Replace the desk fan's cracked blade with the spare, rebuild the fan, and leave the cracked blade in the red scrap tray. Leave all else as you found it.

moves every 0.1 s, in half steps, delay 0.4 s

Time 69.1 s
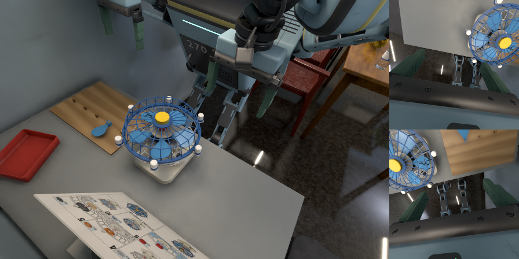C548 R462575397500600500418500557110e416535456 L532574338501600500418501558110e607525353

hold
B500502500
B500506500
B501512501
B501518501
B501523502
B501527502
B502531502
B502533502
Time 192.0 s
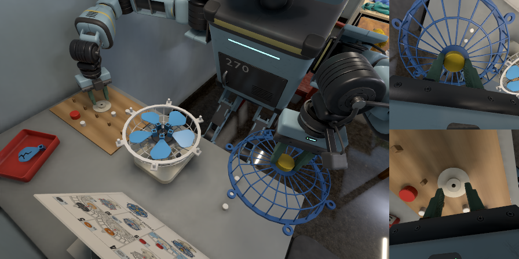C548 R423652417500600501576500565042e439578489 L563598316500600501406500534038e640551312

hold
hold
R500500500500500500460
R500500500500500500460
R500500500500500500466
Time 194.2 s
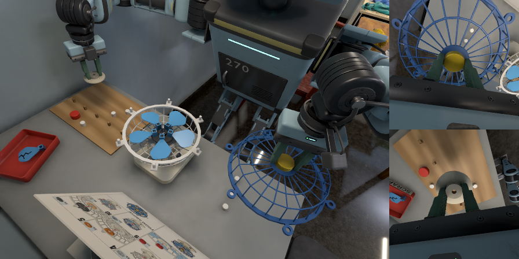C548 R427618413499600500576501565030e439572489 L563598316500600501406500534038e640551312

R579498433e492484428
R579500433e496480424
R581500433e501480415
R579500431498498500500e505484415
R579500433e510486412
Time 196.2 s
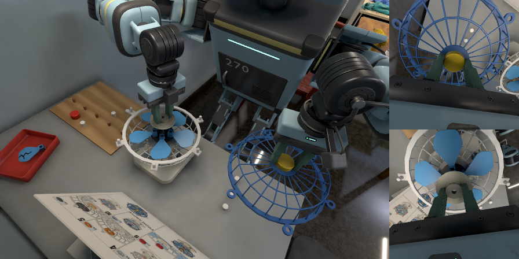C548 R492610357499600499575501567030e446559420 L563598316500600501406500534038e640551312

R500522500
R500522500
R500520500
R500518500
R500510500
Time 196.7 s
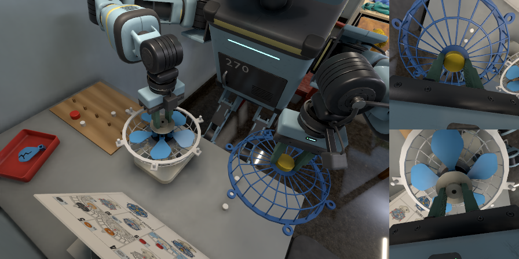C548 R492616358499600499575501567030e446562420 L563598316500600501406500534038e640551312

hold
hold
hold
hold
R500500500500500500514
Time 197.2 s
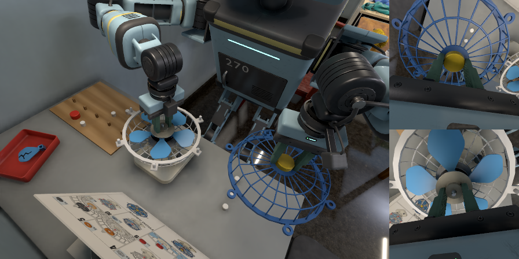C548 R492620358499600499575501567030e446564419 L563598316500600501406500534038e640551312

hold
hold
hold
R500490500500498500500
R498468500500492500500
R481452508500482500500
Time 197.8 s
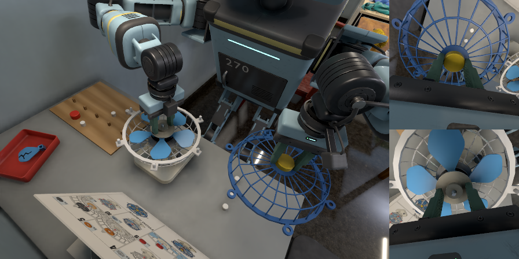C548 R492620358499600499575501567044e445564419 L563598316500600501406500534038e640551312

R452448521502472500500
R425460534502468500500
R408478542500470500500e468494576
R402496545500470500500
R400500545500470500500
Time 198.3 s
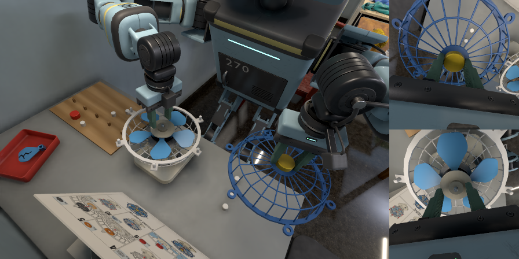C548 R489613359499600500568501573044e445562421 L563598316500600501406500534038e640551312

R400502545502472500500
R400500545502472502500
R400500545500472502500
R400500545500472500500
R401500547502472500500e494506557
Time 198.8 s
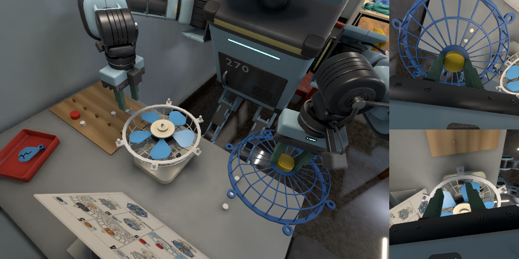C548 R464608370500600499544501590044e437562440 L563598316500600501406500534038e640551312

R401500547502470502500e496504551
R402500545500470502500e499504544
R402504545500470500500e500506536
R402512545500468500500e499506530
R406528543502466502500
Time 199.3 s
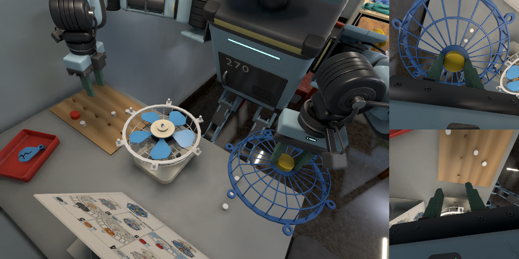C548 R437609383500600500520500598044e435565458 L563597316500600500406500534038e640551312

R418544537500464502500
R433564532500462500500
R450584524500464500500
R467598514500464502500
R483606508500466502500
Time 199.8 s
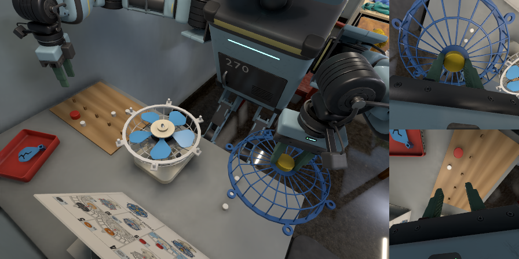C548 R411613395500600500490500599044e435567467 L563598316500600501406500534038e640551312

R494606503500470500500
R500592500500476500500
R500566500500482502500e499514490
R500538500500490502500
R500514500500496500500
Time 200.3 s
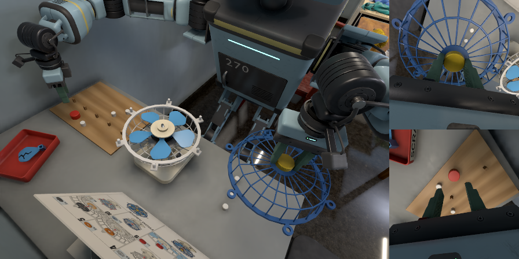C548 R401637400500600500458500591044e434575469 L563598316500600501406500534038e640551312

hold
hold
R502514500
R504526500
R502530502
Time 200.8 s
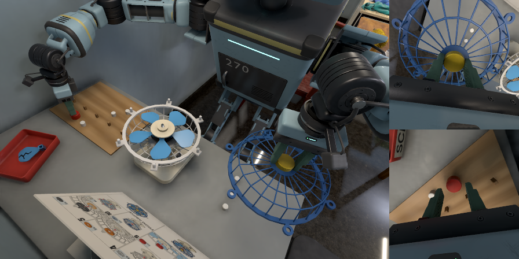C548 R401650399500600500448500585044e434579467 L563598316500600501406500534038e640552312

R500528502
R500526500
R500522500
R500514500
hold
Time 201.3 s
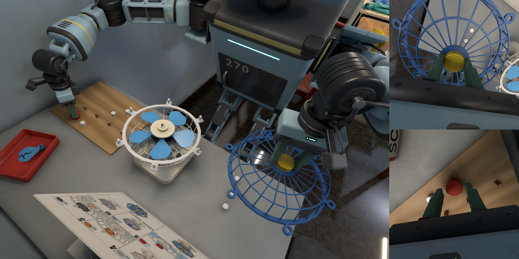C548 R402655400500600500448500586044e434581467 L563598316500600501406500534038e640552312

hold
R500498500500500500460
R500498500500500500460
R500500500500500500464
hold
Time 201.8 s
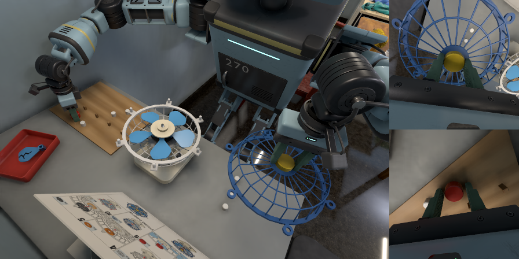C548 R402659400500600500448500585044e435582466 L563598316500600501406500534038e640552312

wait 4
R500478500500494500500
R500452500500488500500
R500422500500482500500
R502402498500476500500
R502392498500472500500
